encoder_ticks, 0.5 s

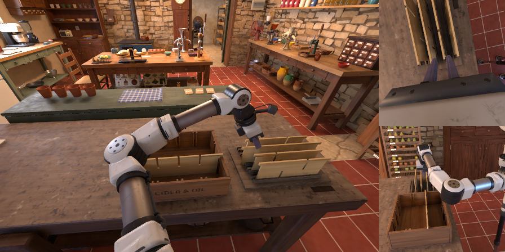R joints -24 90 72 104 80 79 12, 667 -322 1007, -3 -49 -87, -100 4 1, 22. Torso joints 603. Base. Camera 257 -11 1410, 80 -11 -59, -13 -99 0
1770,3066,2867,3234,2953,2947,2179,22,603,0,0,2048

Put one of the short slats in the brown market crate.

1949,3086,2918,3115,3006,2903,2129,22,604,0,0,2048
